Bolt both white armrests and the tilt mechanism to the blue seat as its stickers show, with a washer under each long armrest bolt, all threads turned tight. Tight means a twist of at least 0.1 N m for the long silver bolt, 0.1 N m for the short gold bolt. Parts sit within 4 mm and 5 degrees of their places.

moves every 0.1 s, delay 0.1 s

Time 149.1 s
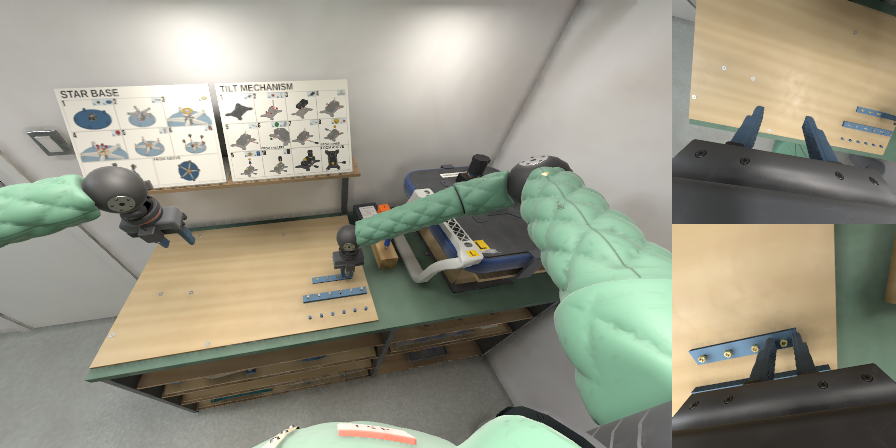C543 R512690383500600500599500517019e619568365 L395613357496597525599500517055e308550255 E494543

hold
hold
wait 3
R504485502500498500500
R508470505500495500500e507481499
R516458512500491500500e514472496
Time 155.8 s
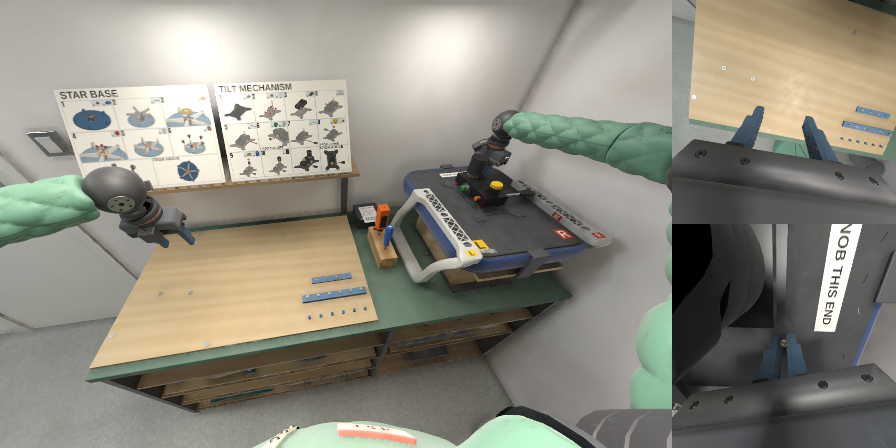C543 R651624458500600499459501591010e661545334 L395613357496597525599500517055e307550254 E494543

hold
hold
hold
hold
hold
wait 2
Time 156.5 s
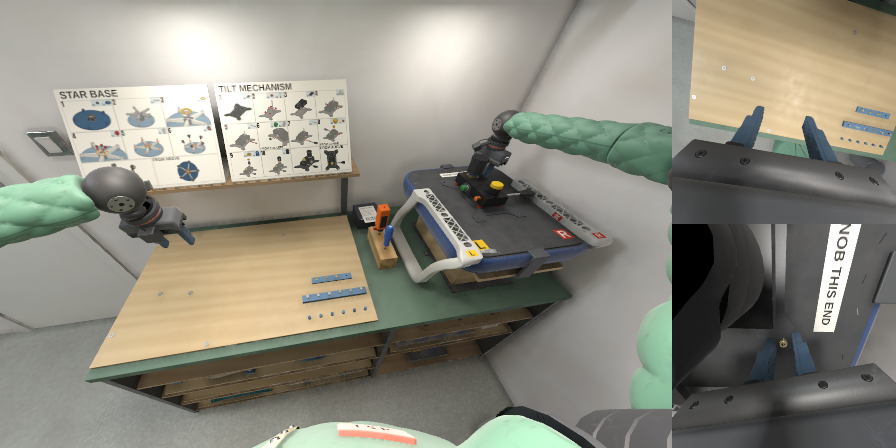C543 R650624458500600500459500591024e662545333 L395613357496597525599500517055e307550254 E494543

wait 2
R500490499
R500477499500502500500e492491509
R500461498500505500500
R498447496500508500500
R494442492500511500500
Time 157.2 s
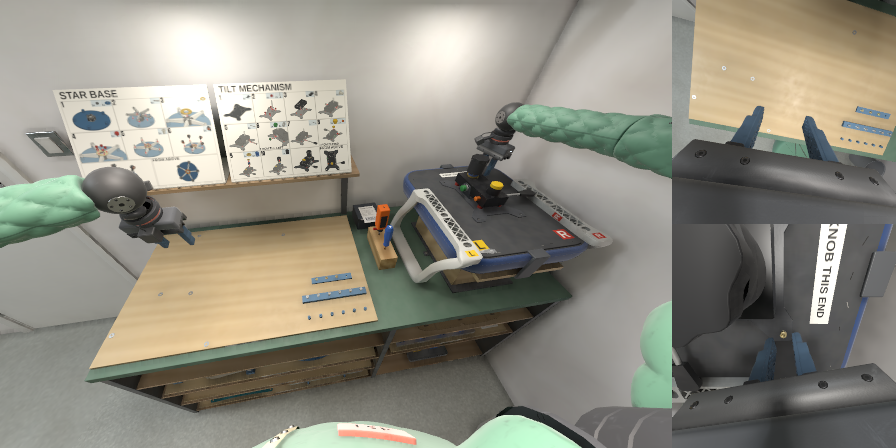C543 R651613458500600500463500593024e663539331 L395613357495597525599500517055e307550254 E494543

R488440487500514500500e499479498
R479448481500516500500e501479495
R466458477500518500500e502484494
R454474474499519500500e501490496
R447490471499519500500e501496498
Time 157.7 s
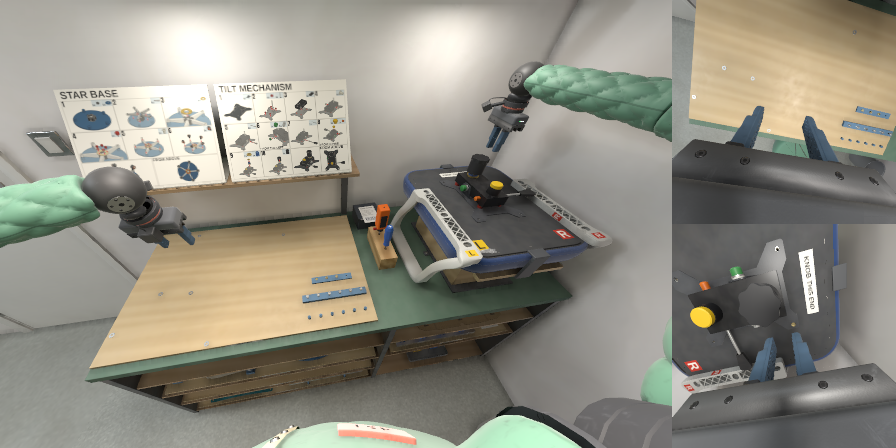C543 R639587450500600501491499600024e667529324 L395613357496597525599500517055e307550255 E494543

R445504471500519501500e500500501
R444512472500518501500e498501503
R445517473499517501500e495501507
R446522473499517500500e493503510
R448524474500516500500e492505512
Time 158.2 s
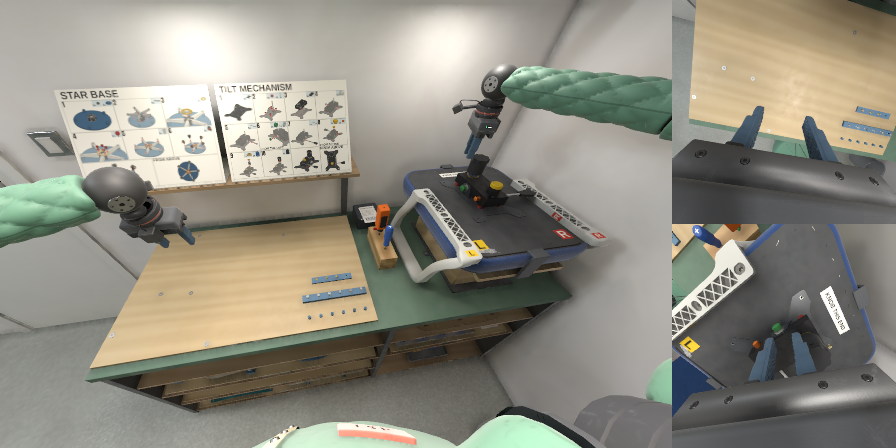C543 R610591436500600500525500597024e668529322 L395613357496597525599500517055e307550255 E494543

R447526474500516501500e490504514
R449526475500516501500e488502516
R450527474500516501500e486505519
R451529475500515501500e485506520
R452532475500515501500e482507523
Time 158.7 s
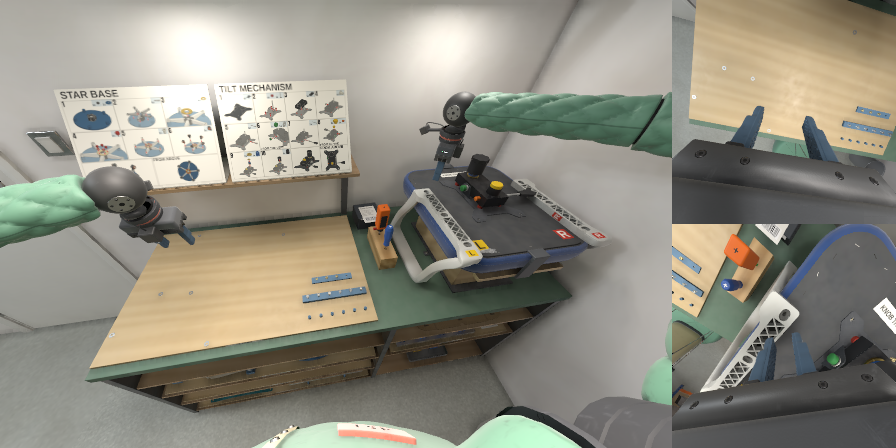C543 R583606422500600501553499585024e665531328 L395613357496597525599500517055e307550255 E494543

R454532477500515501500e480507524
R456535477500515501500
R457536477499514500500
R458538477499514500500
R459538478500514501500e474512527
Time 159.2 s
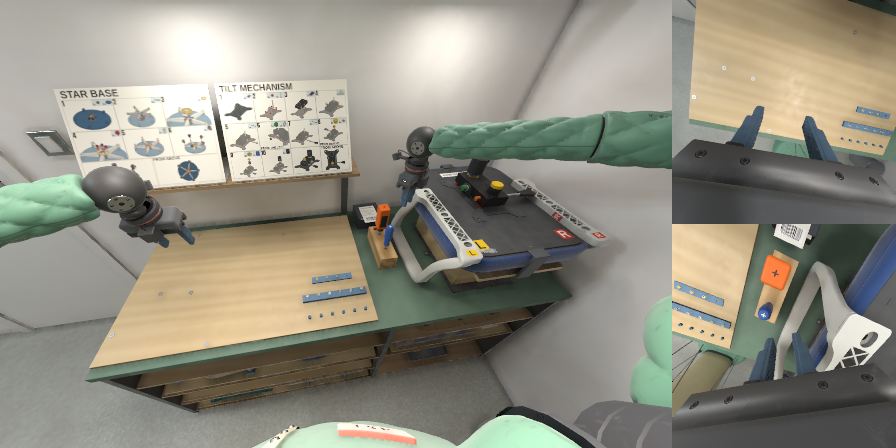C543 R558625410501600500574500567024e655535339 L395613357496597525599500517055e307550255 E494543

R459540478501513501500e471512528
R459540478500513500500
R460540478500513500500
R461540479500512501500
R461540479500512501500e465525526
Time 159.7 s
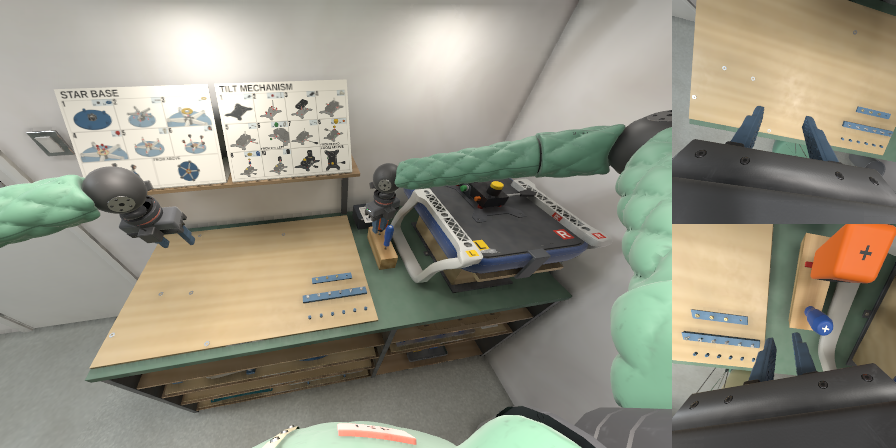C543 R536648399501600500588499547024e641544353 L395613357496597525599500517055e308550255 E494543

R461541479500512501500e462524526
R460541478501512500500
R462539479501511500500
R462541478500510501500
R465537481500509501500e463531516
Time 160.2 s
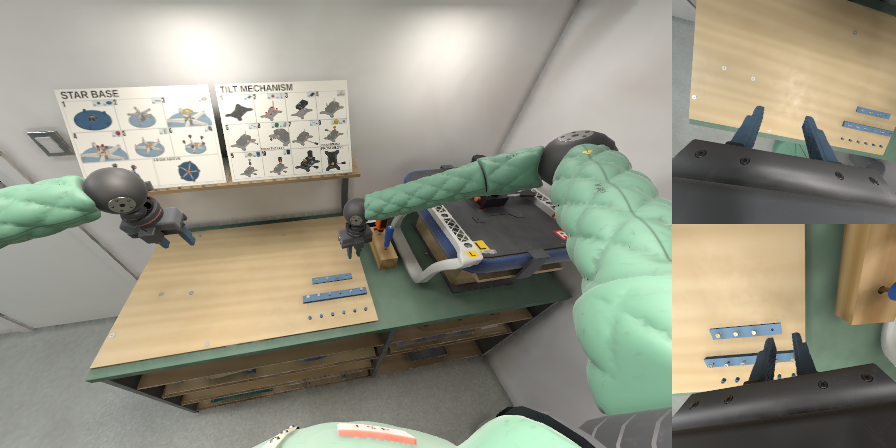C543 R514671387501600500596499526024e622559364 L395613357496597525599500517055e308550255 E494543

R469532483500508501500e464526514
R478522488500505500500
R491509494500502500500
hold
hold
